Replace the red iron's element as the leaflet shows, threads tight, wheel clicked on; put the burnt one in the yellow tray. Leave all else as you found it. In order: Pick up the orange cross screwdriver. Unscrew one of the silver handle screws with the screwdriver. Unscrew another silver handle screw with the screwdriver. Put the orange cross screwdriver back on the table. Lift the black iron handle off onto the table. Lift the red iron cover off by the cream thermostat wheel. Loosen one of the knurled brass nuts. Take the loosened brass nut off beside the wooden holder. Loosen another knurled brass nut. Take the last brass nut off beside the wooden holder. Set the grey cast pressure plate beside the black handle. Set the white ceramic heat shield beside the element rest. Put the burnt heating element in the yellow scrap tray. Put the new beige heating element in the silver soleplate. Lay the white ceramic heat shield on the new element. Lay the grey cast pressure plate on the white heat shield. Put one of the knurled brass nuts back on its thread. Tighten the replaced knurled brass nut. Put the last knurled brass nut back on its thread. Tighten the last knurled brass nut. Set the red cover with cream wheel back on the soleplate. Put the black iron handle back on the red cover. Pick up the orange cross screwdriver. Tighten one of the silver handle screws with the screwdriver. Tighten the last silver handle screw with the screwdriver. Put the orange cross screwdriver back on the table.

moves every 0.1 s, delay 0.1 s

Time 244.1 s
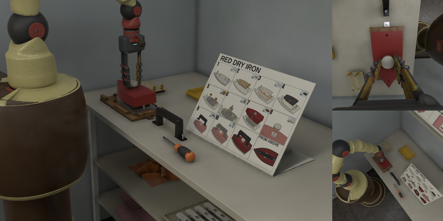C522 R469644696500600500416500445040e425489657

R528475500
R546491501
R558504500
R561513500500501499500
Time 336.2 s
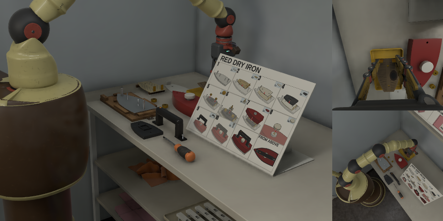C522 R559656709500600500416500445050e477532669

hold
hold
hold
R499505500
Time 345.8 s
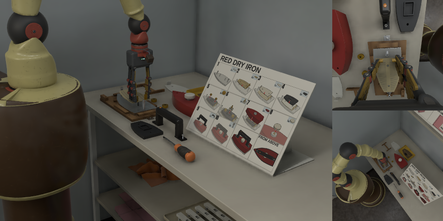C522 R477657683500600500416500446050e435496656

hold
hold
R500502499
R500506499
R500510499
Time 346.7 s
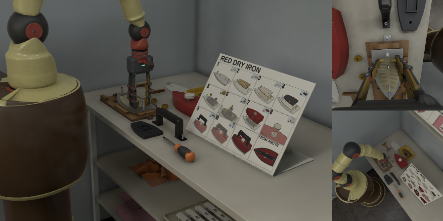C522 R477664684500600500416500446050e439499658

R499499499
hold
hold
R500498499500500500514
hold
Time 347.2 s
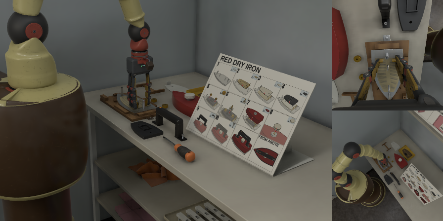C522 R477664683500600500416500446050e439500659

hold
hold
R500499499
hold
hold
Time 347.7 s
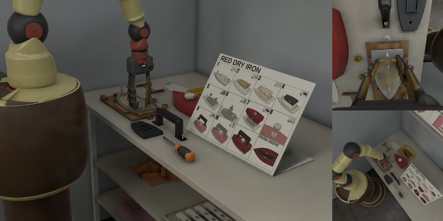C522 R477664683500600500416500446057e439500659

hold
hold
hold
R499491499
R499482500500500500470
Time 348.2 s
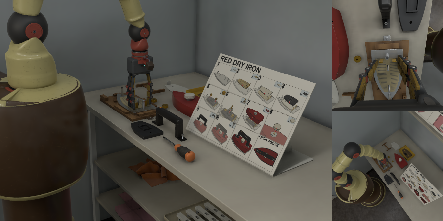C522 R477663683500600500416500446064e438499658

R501472505
R504469513
R511476530
R516488545
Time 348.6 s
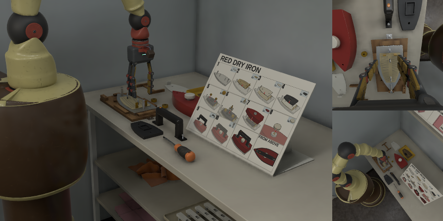C522 R478652688500600500416500446062e433494656

R520497556
R521502560
R520505561
R520505560
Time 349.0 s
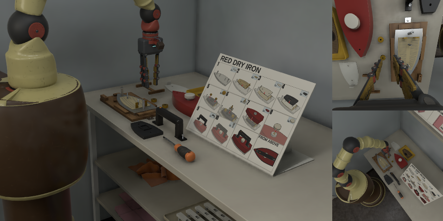C522 R487652712499600499416499446034e438499668

R520505559
R521505560
R521506560
R521506560
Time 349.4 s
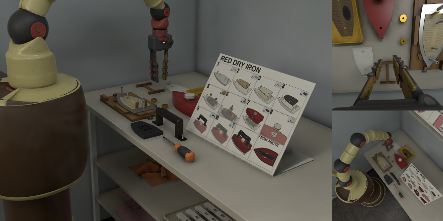C522 R496655739499600499416499446034e444510683

R520506557
R518505552
R514503538
R509501523
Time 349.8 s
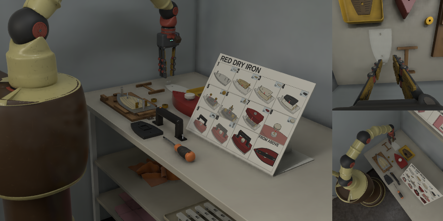C522 R505659763499600499416499446034e449525697

R504499509
hold
hold
hold
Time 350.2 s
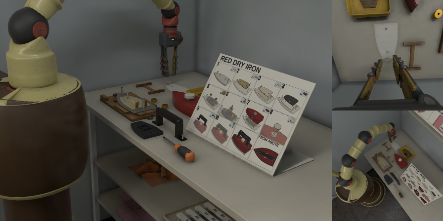C522 R506659768500600500416500446034e450530700

hold
hold
hold
R501498498
hold
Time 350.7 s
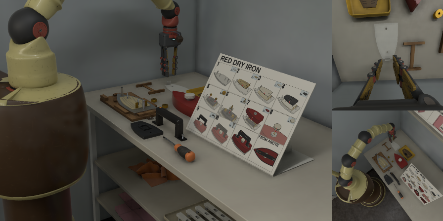C522 R507659768500600500416500446034e451530700

hold
hold
R499505499
R499512499
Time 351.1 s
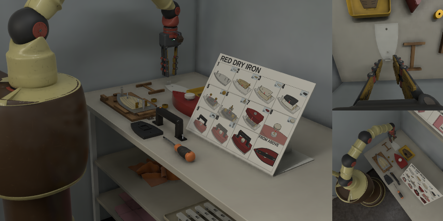C522 R507659768500600500416500446034e451530700

R499520499
R500523499
R499519498
R500510499
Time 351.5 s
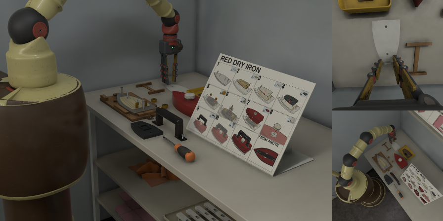C522 R507669768499600500416499446034e452535702

R500502499
R499500498
hold
R500498499500500500466
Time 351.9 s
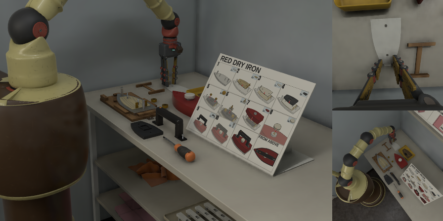C522 R507671768500600500416500446034e453537702

R500498499
hold
hold
hold
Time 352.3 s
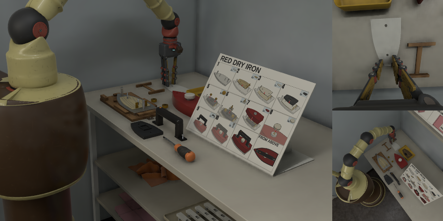C522 R507671768500600500416500446026e453537703

hold
hold
hold
hold
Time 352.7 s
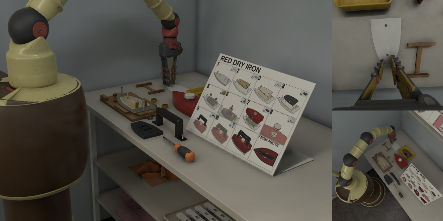C522 R507671768500600500416500446021e453537703

hold
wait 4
R499498498
hold
hold
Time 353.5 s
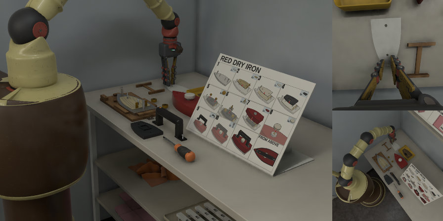C522 R507671768500600500416500446021e453537703

hold
R500492499
R499484497
R494475491
R487470482
